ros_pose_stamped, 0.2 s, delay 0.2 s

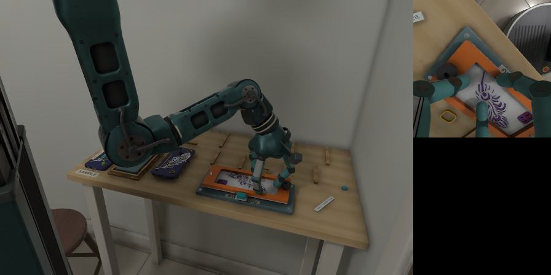R 427 -33 51, 0 0 -100, -86 52 0, 44, tips 0 -28 152, 27 16 152, -27 16 152. Base. Camera 29 -495 483, 40 80 -46, 89 -45 0
pose: {position: {x: 0.4273, y: -0.0334, z: 0.0514}, orientation: {x: 0.491, y: -0.871, z: 0.002, w: 0.001}}
gripper: {position: 0.0439}
thumb: {thumb_x: 0.0000, thumb_y: -0.0280, thumb_z: 0.1516}
index: {index_x: 0.0272, index_y: 0.0157, index_z: 0.1523}
middle: {middle_x: -0.0271, middle_y: 0.0157, middle_z: 0.1524}
base: {forward: 0.0000, left: 0.0000, turn_left: 0.000}

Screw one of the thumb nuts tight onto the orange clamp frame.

pose: {position: {x: 0.4416, y: -0.0273, z: 0.0504}, orientation: {x: 0.494, y: -0.869, z: 0.000, w: -0.001}}
gripper: {position: 0.0506}
thumb: {thumb_x: 0.0000, thumb_y: -0.0375, thumb_z: 0.1536}
index: {index_x: 0.0275, index_y: 0.0163, index_z: 0.1522}
middle: {middle_x: -0.0270, middle_y: 0.0160, middle_z: 0.1523}
base: {forward: 0.0001, left: 0.0000, turn_left: 0.001}
